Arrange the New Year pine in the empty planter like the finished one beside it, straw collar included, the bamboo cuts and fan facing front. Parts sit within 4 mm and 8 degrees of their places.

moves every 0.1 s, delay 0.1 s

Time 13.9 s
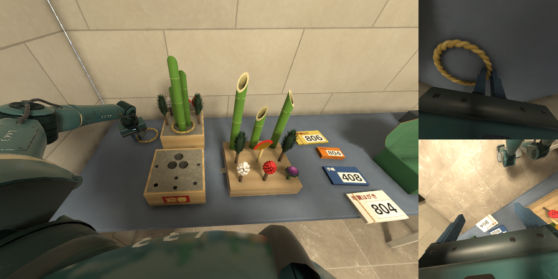C544 R606560254500600500408500539110e627534188 L406639396483596524418500443011e401553317 E522544

hold
L501490496
L502480491
L502470483
L504464475
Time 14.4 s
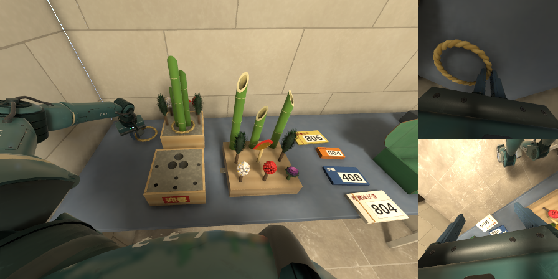C544 R606560254500600500408500539110e627534188 L406634394483595524418500443011e398551315 E522544

L506463469
L510464465
L516468464
L522472464
L529480464
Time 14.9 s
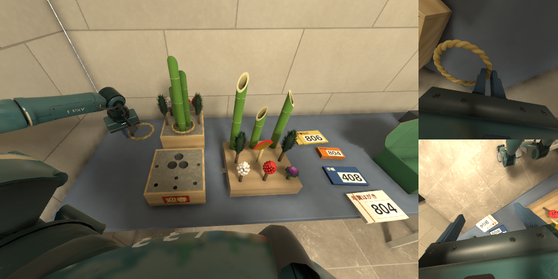C544 R606560254500600500408500539110e627534188 L412615376483595525418500443011e385543302 E522544

L534488465
L537494467
L539498467
L541501468e506498511
L541503469
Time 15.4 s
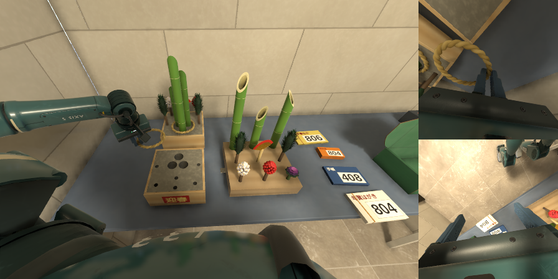C544 R606560254500600500408500539110e627534188 L431610358483595524418500443011e382542298 E522544

L541504469
L540505468
L537502471
L533502474
L525503480e515501517
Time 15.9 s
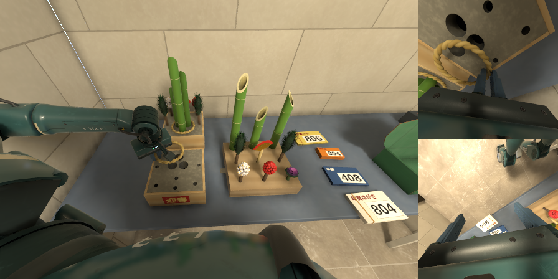C544 R606561254500600500408500539110e627535188 L451612342483595524418500443011e389544307 E522544

L517504487
L508502494
hold
L500500500
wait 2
L501506499
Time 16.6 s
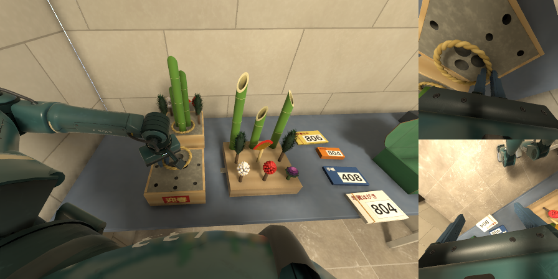C544 R606560254500600500408500539110e627534188 L458613337483595524418500443011e394544313 E522544

L501511499
L501513499
L501511499
L501506499
L501502500500499499513
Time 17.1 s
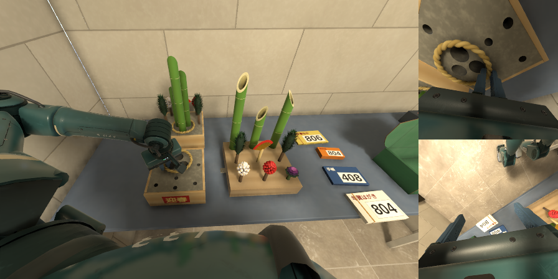C544 R606560254500600500408500539110e627534188 L458618336483595524418500443011e396545314 E522544

hold
L499500500500500500500
hold
hold
hold
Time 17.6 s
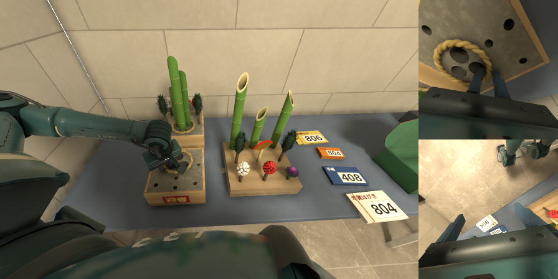C544 R606560254500600500408500539110e627534188 L458618336483596524418500442024e395546314 E522544

R500498500 L500498500
R500492500e500492500 L500492500e501491501
R500484500e500484500 L500484500e501483501
R500477500e500479501 L501477500e500480500
R500478500e500480501 L500479499e500482499
R500480500e500481500 L500480500e500481500
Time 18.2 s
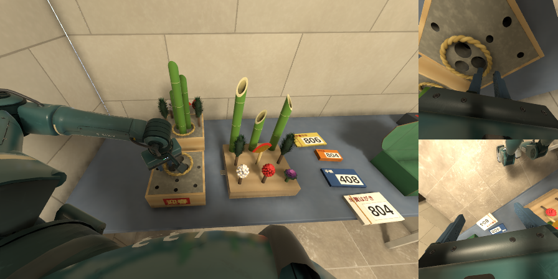C544 R605559254500600500408500538110e627533188 L458617336483596524418500442024e395545314 E522544

R500483500e500483499 L500483500e500483500
R500484500e500484500 L500484500e500484500
R500485500e500485500 L500485500e500485500
R500486500e500486500 L500486501e501485500
R500486500e500485499 L500486500e501485500
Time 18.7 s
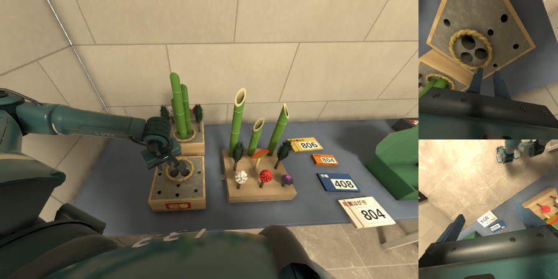C544 R605558254500600500408500539110e627533189 L458616336483596524418500442024e395544314 E522544

R500489500e500486499 L500489500e502485501
hold
hold
hold
hold
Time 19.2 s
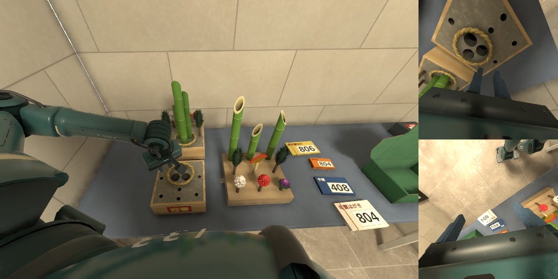C544 R605560254500600500408500539110e627534188 L458618336483596524418500442024e396545314 E522544

hold
L501490499
L501478498
L502465496
L503456495
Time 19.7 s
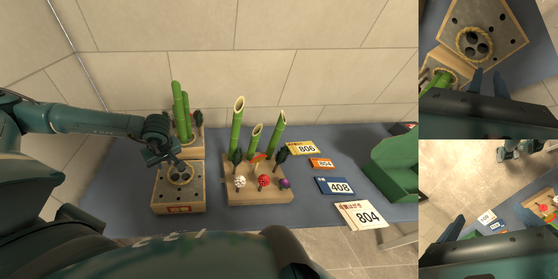C544 R605560254500600500408500539110e627534188 L458612336483596524418500442024e395544313 E522544

L504451492
L505453489499501500500
L505466490498506500500
L505480493496512500500
L504488495495515500500
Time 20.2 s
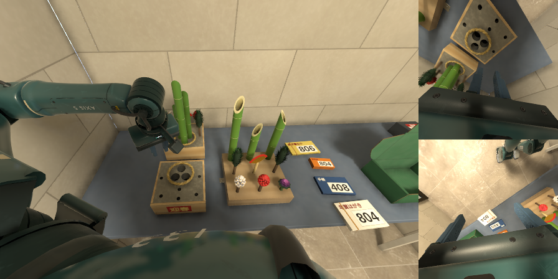C544 R605560254500600500408500539110e627534188 L461590331485596523415500447024e394538313 E522544

L503491496495517500500
L503492495495517500500
L504492495495517499500e497493496
L504492495494517499500e498493497
L503493495494517500500e497498498
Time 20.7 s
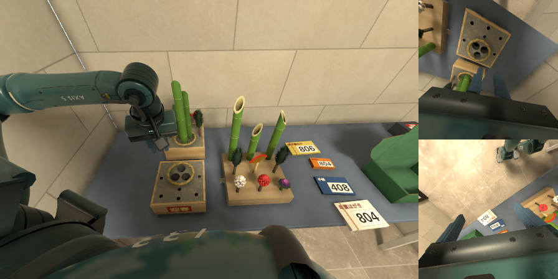C544 R606560254500600500408500539110e627534188 L463585328492598518403497476024e393536311 E522544

L503493495495517500500
L503493495495517499500
L503492494495517499500
L503492494495517499500
L503493493494517500500
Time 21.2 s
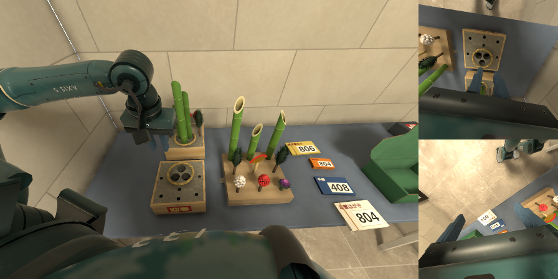C544 R606560254500600500408500539110e627534188 L464581325498600509400497509024e392535310 E522544

L503493494494517500500
L503493494495515500500
L503494495496513500500
L502496497498509499500
L501498498499505499500
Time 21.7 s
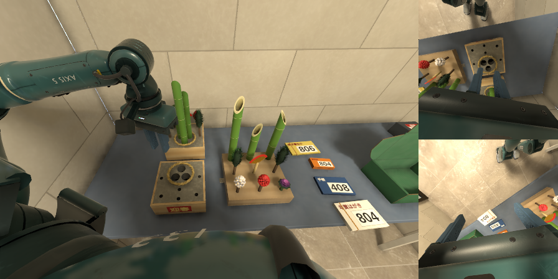C544 R605560254500600500408500539110e627534188 L466577322500600500407499536024e393534311 E522544

L500500499499502500500
hold
L500500500
hold
B500500501
B499500506
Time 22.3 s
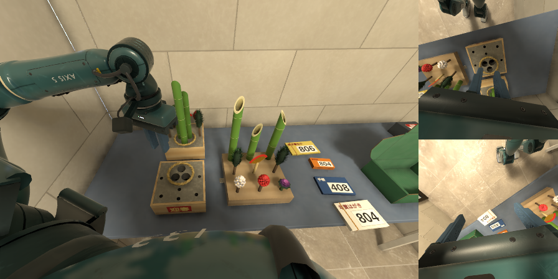C544 R605560254500600500408500539110e627534188 L466577322500600499408500539024e393534311 E522544

B498498515
B497496526
B496494537
B496492547
B495490556
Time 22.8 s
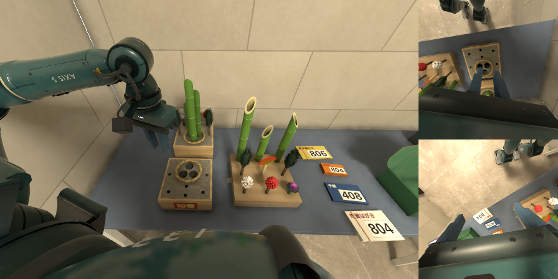C544 R605560254500600500408500539110e626534186 L466577322500600500408500539024e394534313 E522544

B494489564
B493488570
B493488575
B493487578
B493487579
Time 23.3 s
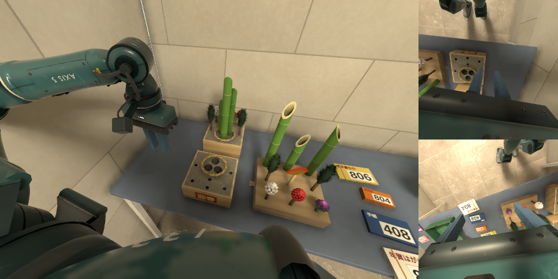C544 R605560254500600500408500539110e625534185 L466577322500600500408500539024e395534315 E522544

B493487579
B493487579
B493487576
B493488571
B494489565
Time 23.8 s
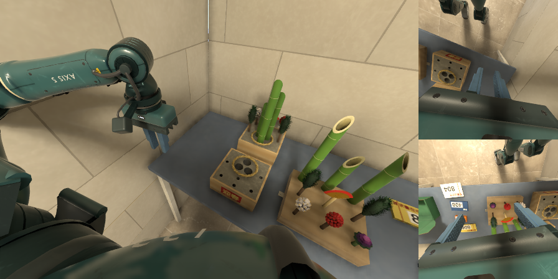C544 R606560254500600499408500539110e626534185 L466577322500600500408500539024e395534315 E522544

B494490558
B495492549
B496494539
B498495529
B498497518
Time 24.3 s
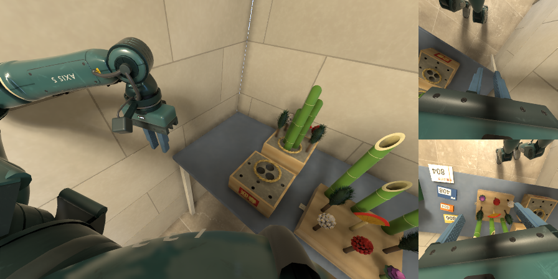C544 R606560254500600500408500539110e626534187 L466577322500600500408500539024e394534313 E522544

B499499508
hold
hold
hold
hold
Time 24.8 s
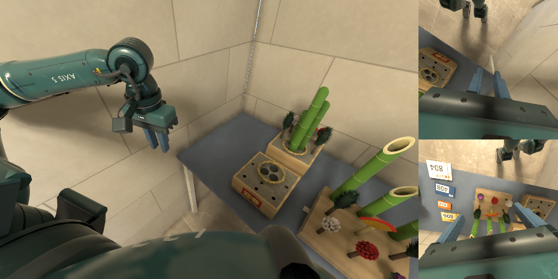C544 R606560254500600500408500539110e627534188 L466577322500600500408500539024e393534311 E522544

hold
E498500
E482501
E452502
E418504
E389505
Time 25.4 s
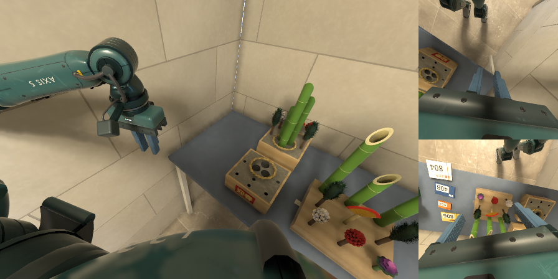C544 R602560266500600500404500528110e631534202 L456577318500600500404500528024e385534299 E516544

E376506
E381506
E403505
E438503
hold
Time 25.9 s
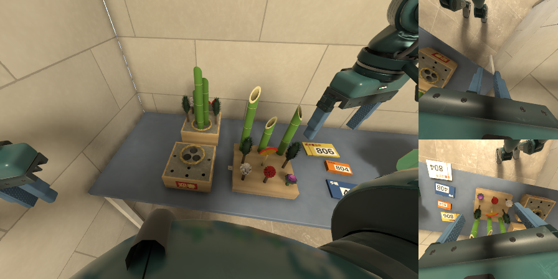C546 R565559318500600500405500470110e624533281 L414576280500600500405500470024e365533224 E482546

hold
hold
hold
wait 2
R502511503500502500497
R504523506500504500489
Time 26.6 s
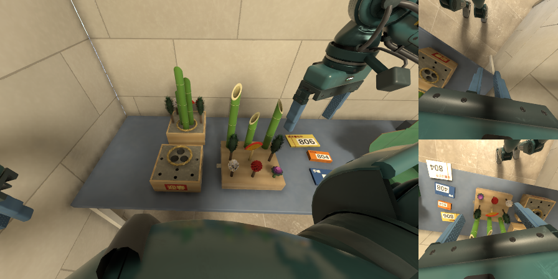C546 R559559322500600500407500463110e620533290 L411576274500600500407500463024e366533215 E478546

R506536509500506500500
R508545512500507500490e505523490
R509550513500508500500e506517487
R510552513500509500491e506509487
R509552513501509501500e504505489
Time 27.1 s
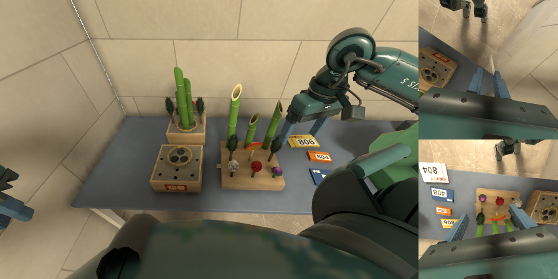C546 R562580327500600499403500474090e622544286 L411577274500600500407500463024e366533215 E478546

R509552513501509501487e503499494
R509553512500509500500e501494500
R508553511500509500489e498494506
R507550510501508500500e497495510
R506546508500507500500
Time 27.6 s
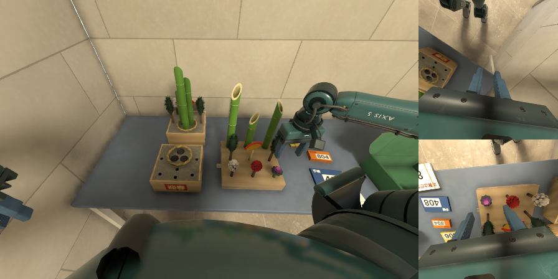C546 R567608334500600499400500491062e622542284 L411576274500600500407500463024e366533215 E478546

R504536505500506500500
R502525503501504500500
R500513501501502501500
hold
hold
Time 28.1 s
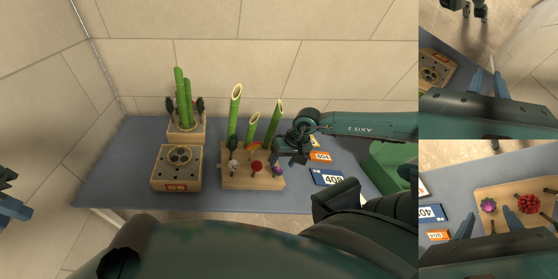C546 R569625337500600500400500500062e620541289 L411577274500600500407500463024e366533215 E478546

hold
hold
R500507501499500499500
R500515501499501499497
R500522501
R501524500500500500497
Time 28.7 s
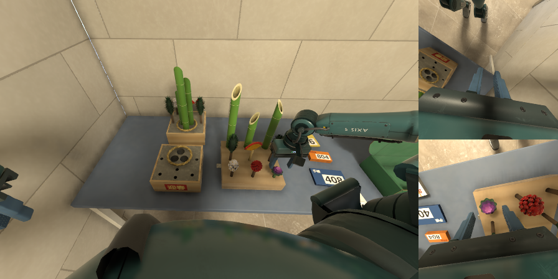C546 R569628337501600499400501500059e619541292 L411576274500600500407500463024e366533215 E478546

R501522499e494503508
R500517500500500500497e495504506
R500513500e496504504
R500509500
R500505500
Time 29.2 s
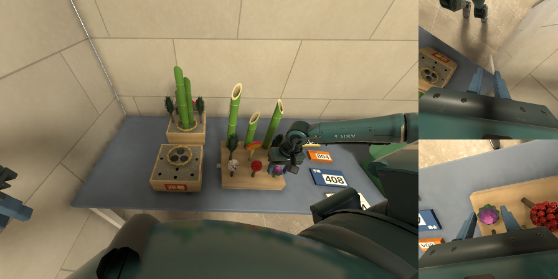C546 R569639337501600499400501500053e616542297 L411576274500600500407500463024e366533215 E478546

hold
hold
R500500500500500500497
hold
R500500500500500500497
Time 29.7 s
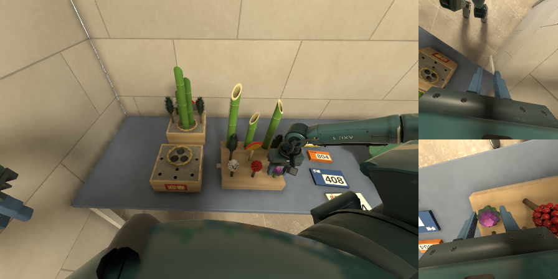C546 R569640337501600499400501500050e616542297 L411576274500600500407500463024e366533215 E478546

hold
R500500500500500500497
hold
hold
hold
R500490500
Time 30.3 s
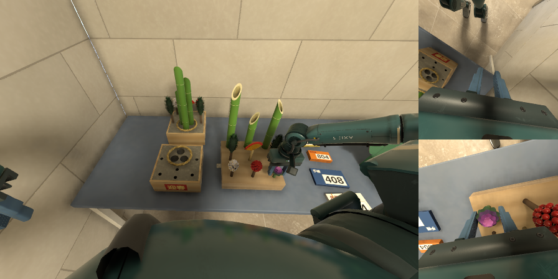C546 R569640337501600499400501500045e616542297 L411576274500600500407500463024e366533215 E478546

R500480500
R500472500
R498469498
R490474486
R479482473
